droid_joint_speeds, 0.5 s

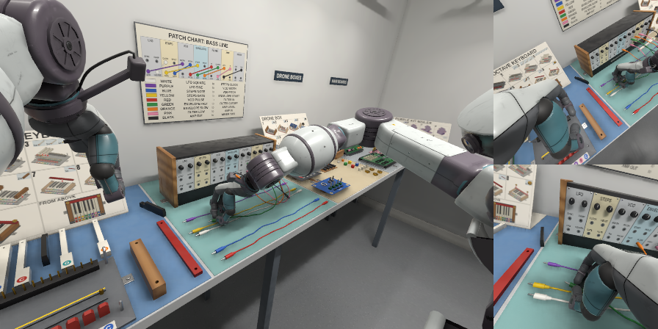R joints 139 27 -107 112 56 -64 115, 743 97 4, 2 34 -94, 98 -18 -4, 0, tips 24 43 134, 28 68 136, 9 54 93. L joints 147 77 -83 111 101 -87 31, 627 383 237, -23 -13 -96, -96 17 21, 8, tips 24 -38 133, 26 -79 135, 9 -55 93. Torso joints 280. Base. Camera 226 441 450, 70 -62 -36, -64 -76 7

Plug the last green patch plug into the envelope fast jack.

[0.00, 0.00, 0.00, 0.00, 0.00, 0.00, 0.00, 1.00, 0.002, 0.019, -0.008, 0.002, -0.017, -0.009, 0.000, -0.001, -0.015, 0.00, 0.00, 0.00, 0.00, 0.00, 0.00, 0.00, 0.93, 0.000, 0.000, 0.000, 0.000, 0.000, 0.000, 0.000, 0.000, 0.000, 0.000, 0.000, 0.000, 0.000]
